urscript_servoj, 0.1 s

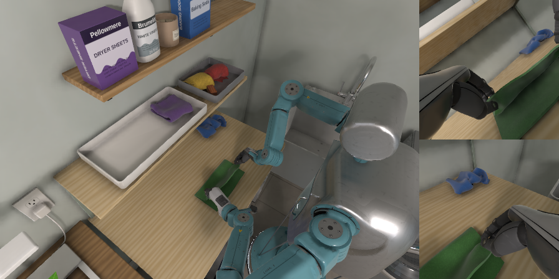R joints 106 6 -117 116 -123 91 21, 458 -18 912, 47 40 -79, 36 -90 -24, 0, tips 17 46 122, 21 54 124, 4 55 125. L joints 81 69 -112 137 -22 -53 104, 459 196 912, 48 -21 -85, -83 20 -52, 0, tips 15 -40 123, 22 -55 125, 4 -52 124. Torso joints 283. Base. Camera 229 590 1787, 36 -56 -75, -82 -57 3
servoj([1.8570, 0.1036, -2.0433, 2.0318, -2.1491, 1.5809, 0.3638]) # right
rq_move(255) # right
set_thumb([0.017, 0.046, 0.122]) # right
set_index([0.021, 0.054, 0.124]) # right
set_middle([0.004, 0.055, 0.125]) # right
servoj([1.4145, 1.2098, -1.9578, 2.3958, -0.3762, -0.9333, 1.8210]) # left
rq_move(255) # left
set_thumb([0.015, -0.040, 0.123]) # left
set_index([0.022, -0.055, 0.125]) # left
set_middle([0.004, -0.052, 0.124]) # left
set_torso([0.283])
set_base([0.000, 0.000, 0.0000])

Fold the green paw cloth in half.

servoj([1.8384, 0.0816, -2.0522, 2.0566, -2.1604, 1.6146, 0.4186]) # right
set_thumb([0.017, 0.057, 0.117]) # right
set_index([0.020, 0.044, 0.120]) # right
set_middle([0.005, 0.052, 0.122]) # right
servoj([1.3662, 1.2159, -1.9656, 2.4113, -0.4577, -0.9636, 1.8413]) # left
set_thumb([0.018, -0.056, 0.117]) # left
set_index([0.020, -0.042, 0.120]) # left
set_middle([0.004, -0.048, 0.122]) # left
